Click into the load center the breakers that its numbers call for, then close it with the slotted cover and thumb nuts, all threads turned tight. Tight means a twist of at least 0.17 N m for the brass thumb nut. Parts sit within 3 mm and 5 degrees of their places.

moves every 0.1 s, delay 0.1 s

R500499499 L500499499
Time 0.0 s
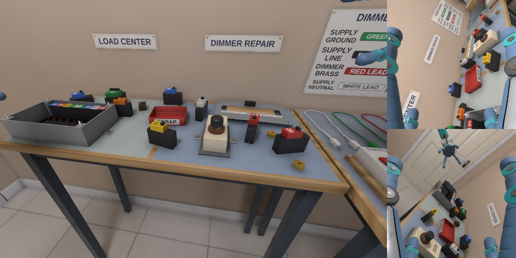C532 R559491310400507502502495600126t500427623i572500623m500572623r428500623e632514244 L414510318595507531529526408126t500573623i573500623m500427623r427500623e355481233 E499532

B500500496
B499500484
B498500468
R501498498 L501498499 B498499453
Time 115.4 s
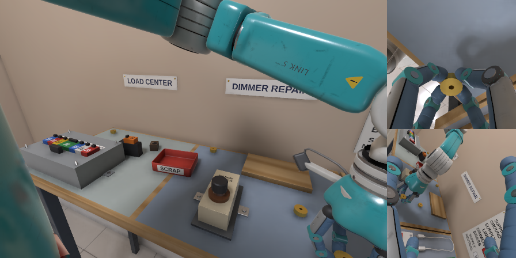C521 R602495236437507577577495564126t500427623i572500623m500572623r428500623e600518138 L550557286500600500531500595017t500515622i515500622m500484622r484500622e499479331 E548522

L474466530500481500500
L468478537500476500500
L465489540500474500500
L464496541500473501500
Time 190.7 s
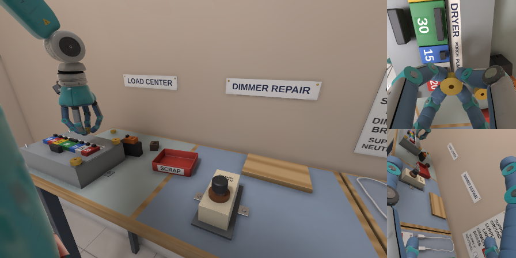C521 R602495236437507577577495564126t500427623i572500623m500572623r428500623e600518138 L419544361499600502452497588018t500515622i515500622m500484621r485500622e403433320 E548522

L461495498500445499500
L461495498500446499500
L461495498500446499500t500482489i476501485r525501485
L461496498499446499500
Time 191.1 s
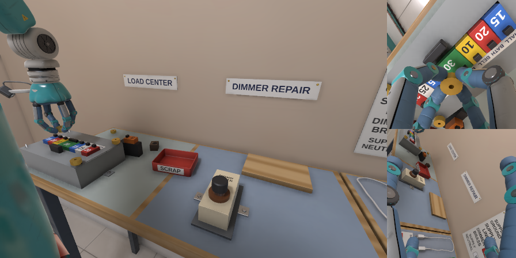C521 R602495236437507577577495564126t500427623i572500623m500572623r428500623e600518138 L402543361499600502403499523018t500515622i515500622m500484621r485500622e404430318 E548522

L462497499499446500500
L462498499499446500500i476501485m500524486r525501484
L463500499500448500500i476501485r525501484
L465504498500451500500i476501485r525501484
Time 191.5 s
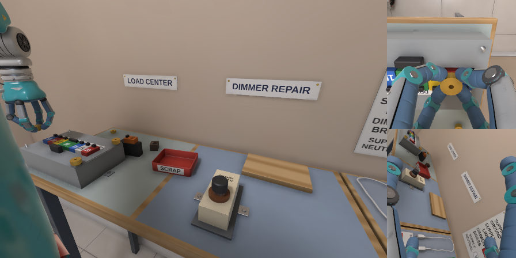C521 R602495236437507577577495564126t500427623i572500623m500572623r428500623e600518138 L385542360499600501416500446018t500515622i515500622m500484622r485500622e404432319 E548522

L472507498500461500500i476501485r525501485
L482510499500475500500i476501485r525501484
L491509500500488500500i476501485r525501484
L497504499500496500500i476501485r525501484
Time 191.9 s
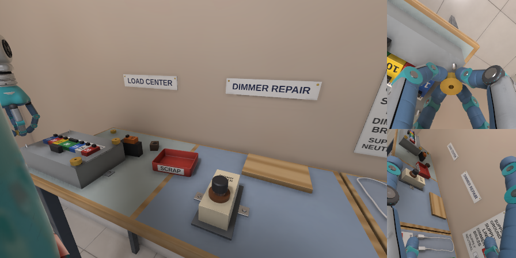C521 R602495236437507577577495564126t500427623i572500623m500572623r428500623e600518138 L376546360500600500445500416018t500515622i515500622m500484622r485500622e402437321 E548522

L499500500500499500500i476501485r525501484
Li476501485r525501484
L500499500i476501485r525501484
L500499500500497500500t500484490i478502487m500522487r523502486
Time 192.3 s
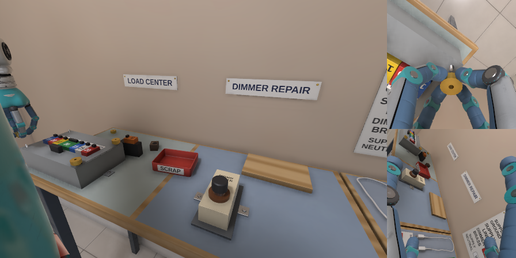C521 R602495236437507577577495564126t500427623i572500623m500572623r428500623e600518138 L376547360500600500446500416018t500515622i515500622m500484622r485500622e402437322 E548522

L500500500500491500500t500485492i480502489m500520489r521502488
L500502500500482500500t500486492i481502489m500519490r520502489
L500504501500472500500i482502490m499518491r519502490
L500505501500465500500t500487493i482502490r518502490e499505503
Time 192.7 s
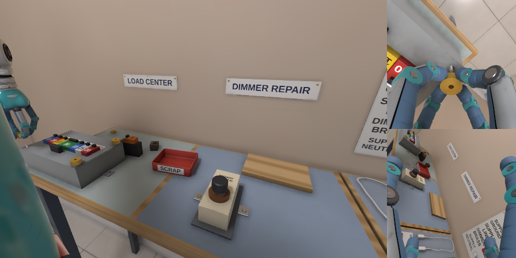C521 R602495236437507577577495564126t500427623i572500623m500572623r428500623e600518138 L376548360500600500471500404018t500515622i516500622m500484622r484500622e402438323 E548522

L500506501500461500500i483502491m499517491r518502490
L499506501500462500500i483502491r518502490
L499505501500468500500i483502491r518502490
L500505501500477500500i483502491r517502490
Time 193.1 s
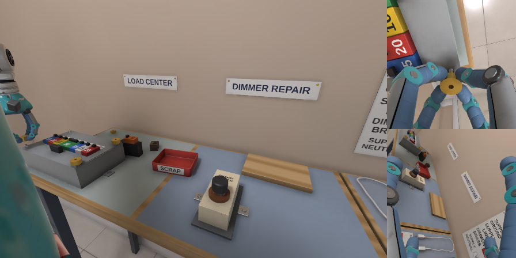C521 R602495236437507577577495564126t500427623i572500623m500572623r428500623e600518138 L376551361500600500524500403018t500515622i516500622m500484622r484500622e402440324 E548522

L500507500500487500500t500488493i484502491r517502491
L500508500500494500500i484502491r517502491
L500508500i484502491r517502491
L500506500500512500500t500488494i484502492r517502491
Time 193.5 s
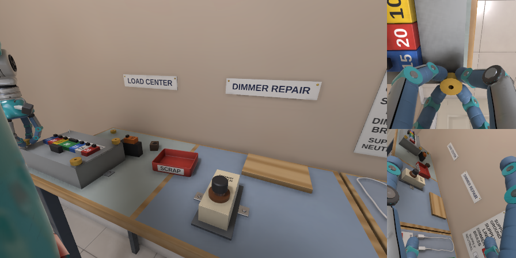C521 R602495236437507577577495564126t500427623i572500623m500572623r428500623e600518138 L376555361500600500536500407018t500515622i516500622m500484622r484500622e401443325 E548522

L500503500500535500500i484502492m499516492r517502491
L500501501500551500500i484502492m499515492r517502491
L500501501500556499500t500487493i484502492m499515492r517502491
L500501501500557499500i484502492r517502491
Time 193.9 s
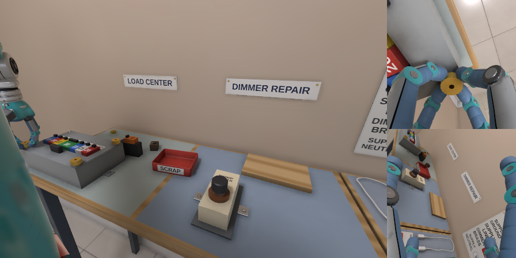C521 R602495236437507577577495564126t500427623i572500623m500572623r428500623e600518138 L376555361500600500473500404018t500516622i516500622m500484622r484500622e400444325 E548522

L500501501501557499500i484502492m499515493r517502491
L500500501501557499500i484502492m499515493r517502492
L500501501500558500500i484502492m499515493r517502492
L500501501500557500500i483502491m499515492r516502491
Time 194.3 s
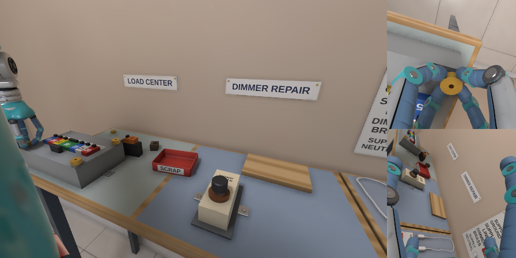C521 R602495236437507577577495564126t500427623i572500623m500572623r428500623e600518138 L376555361500600500410500457018t500516622i516500622m500484622r485500622e398444324 E548522

L500500501500557499500i483502491m499515492r516502491
L500501501500557499500i483503491m499515492r516503491
L500501501501557500500i483503491r516503492
L500500500501557500500i483503491r516503492
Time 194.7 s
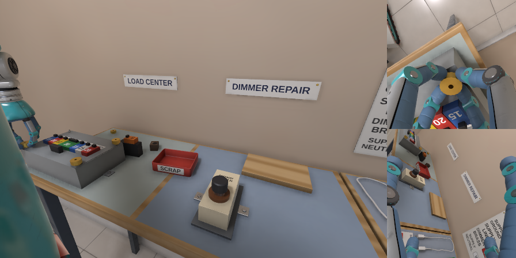C521 R602495236437507577577495564126t500427623i572500623m500572623r428500623e600518138 L376555361500600500408500538018t500515622i516500622m500484622r485500622e397444323 E548522

L500500500500557500500i483503491r516503492
L500501501500557499500i483503491r516503491
L500500500500557499500i483503491r516503491
L500500500500558500500i483503491m500516492r516503491
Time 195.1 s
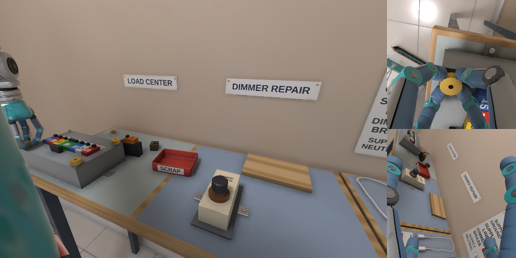C521 R602495236437507577577495564126t500427623i572500623m500572623r428500623e600518138 L376555361500600500467500595018t500515622i516500622m500484622r484500622e396444322 E548522

L499501500500557500500i483503491r516503491
L499500500500556499500i483503491r517503491
L499500500500556499500i484503491r517503491
L499500500501556499500i484503491r517503491
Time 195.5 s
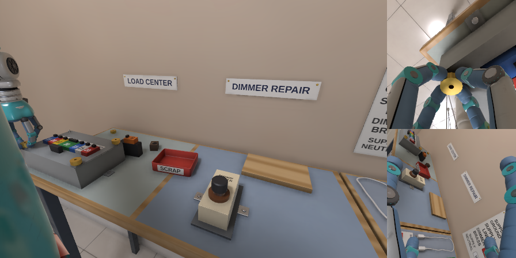C521 R602495236437507577577495564126t500427623i572500623m500572623r428500623e600518138 L376555361500600500550500587018t500515622i516500622m500484622r484500622e395444321 E548522

L499500500501556500500i484503492r517503491e494502496
L499500500500556500500i484503492r517503491
L499500500500556500500i484503492r517503491
L499500501500556499500i484503492r517503491
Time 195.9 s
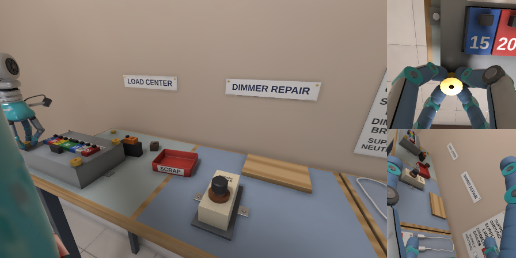C521 R602496236437507577577495564126t500427623i572500623m500572623r428500623e600518138 L376556361500600500598500522018t500515622i516500622m500484622r484500622e393445319 E548522

L499500501500557499500i484503492r517503491
L499500501500557499500i484503492r517503491
L499500501501555500500i484503492r517503491
L499500501501543500500i484503492r517503491
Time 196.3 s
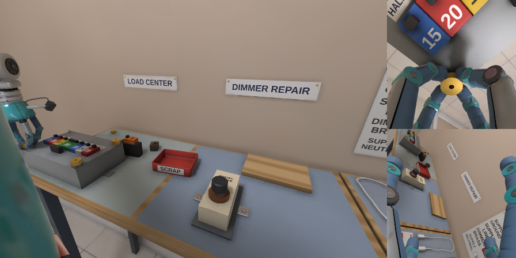C521 R602496236437507577577495564126t500427623i572500623m500572623r428500623e600518138 L376556361500600500581500441018t500515622i516500622m500484622r484500622e392445318 E548522

L499500501500521500500i484503492r517503491
Lt500487493i484503492r517503492
Li484503492m499515493r517503491
Li484503492m499515493r517503491
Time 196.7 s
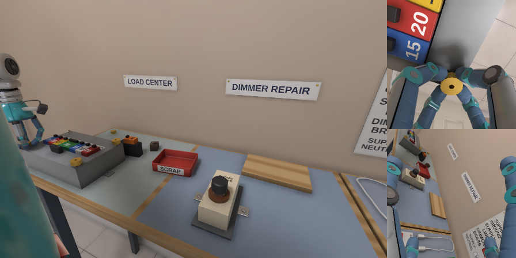C521 R602496236437507577577495564126t500427623i572500623m500572623r428500623e600518138 L376556361500600500568500427018t500516622i516500622m500484622r484500622e391445318 E548522

Lt500493497i492502496m500508497r509502496
L499500501500498500500t500500499i499500500m500501500r501500500
L499500501500494500500t500501500i501500500m500499500r499500500
L499500500500489500500t500502500i503500500m500497500r498500500
L499500499500475500500t500503500i504500500m500496500r496500500
L499499499500457500500t500505500i505500500m500495500r494500500
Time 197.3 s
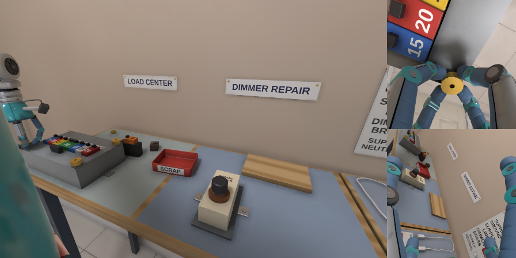C521 R602496236437507577577495564126t500427623i572500623m500572623r428500623e600518138 L376556361500600500577500436023t500519622i518500622m500482622r482500623e392445318 E548522

L499499499500445500500t500505500i505500500m500495500
L499499498500441500500i504500501m500496501
L500499498500441500500
L500499499500442501500t500501501
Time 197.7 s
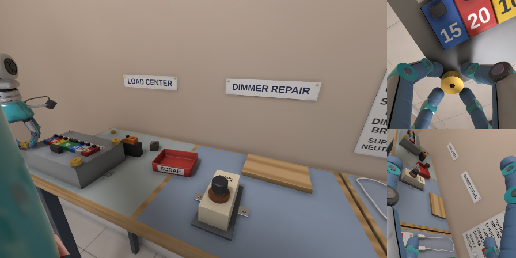C521 R602496236437507577577495564126t500427623i572500623m500572623r428500623e600518138 L376556360500600500599500512033t500524622i523500623m500477623r477500623e393445319 E548522

L500499500500441501500
L500499500500441500500
L500499500500441500500
L499499500500441500500
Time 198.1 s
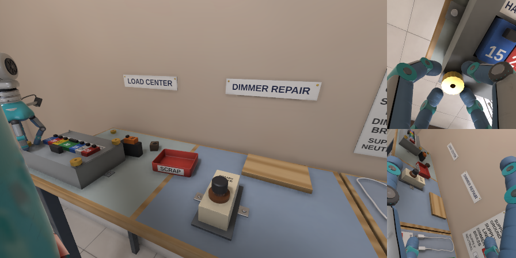C521 R602496236437507577577495564126t500427623i572500623m500572623r428500623e600518138 L376556360500600500554500584035t500524623i524500623m500476623r476500623e395444321 E548522

L499499499500441500500
L500499499499441500500
L500499500499441501500
L500499500500441501500
